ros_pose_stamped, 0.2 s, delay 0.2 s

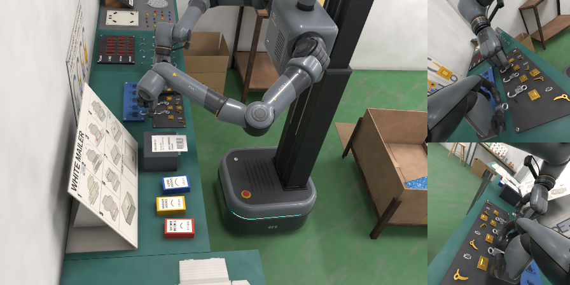R 549 0 28, 0 -1 -100, 26 97 -1, 9, tips 18 28 107, 25 64 109, 6 44 75, -13 41 67. L 614 149 40, 0 2 -100, -13 99 2, 4, tips 17 -31 108, 25 -59 109, 6 -44 66, -13 -41 58. Camera 687 1324 1040, -20 -69 -69, -98 17 11
right_pose: {position: {x: 0.5485, y: -0.0005, z: 0.0276}, orientation: {x: -0.132, y: -0.991, z: 0.005, w: 0.001}}
right_gripper: {position: 0.0092}
right_thumb: {thumb_x: 0.0178, thumb_y: 0.0283, thumb_z: 0.1074}
right_index: {index_x: 0.0255, index_y: 0.0637, index_z: 0.1086}
right_middle: {middle_x: 0.0056, middle_y: 0.0441, middle_z: 0.0751}
right_ring: {ring_x: -0.0131, ring_y: 0.0405, ring_z: 0.0667}
left_pose: {position: {x: 0.6137, y: 0.1486, z: 0.0400}, orientation: {x: -0.066, y: 0.998, z: 0.008, w: 0.001}}
left_gripper: {position: 0.0040}
left_thumb: {thumb_x: 0.0172, thumb_y: -0.0309, thumb_z: 0.1081}
left_index: {index_x: 0.0250, index_y: -0.0589, index_z: 0.1089}
left_middle: {middle_x: 0.0056, middle_y: -0.0440, middle_z: 0.0664}
left_ring: {ring_x: -0.0134, ring_y: -0.0411, ring_z: 0.0583}

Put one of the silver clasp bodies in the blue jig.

right_pose: {position: {x: 0.5485, y: -0.0007, z: 0.0276}, orientation: {x: -0.132, y: -0.991, z: 0.005, w: 0.001}}
right_gripper: {position: 0.0089}
right_thumb: {thumb_x: 0.0178, thumb_y: 0.0275, thumb_z: 0.1069}
right_index: {index_x: 0.0255, index_y: 0.0632, index_z: 0.1089}
right_middle: {middle_x: 0.0056, middle_y: 0.0442, middle_z: 0.0751}
right_ring: {ring_x: -0.0131, ring_y: 0.0406, ring_z: 0.0667}
left_pose: {position: {x: 0.6618, y: 0.1276, z: 0.0306}, orientation: {x: -0.052, y: 0.999, z: 0.012, w: 0.004}}
left_gripper: {position: 0.0000}
left_thumb: {thumb_x: 0.0184, thumb_y: -0.0376, thumb_z: 0.1054}
left_index: {index_x: 0.0250, index_y: -0.0531, index_z: 0.1055}
left_middle: {middle_x: 0.0056, middle_y: -0.0450, middle_z: 0.0629}
left_ring: {ring_x: -0.0134, ring_y: -0.0424, ring_z: 0.0565}
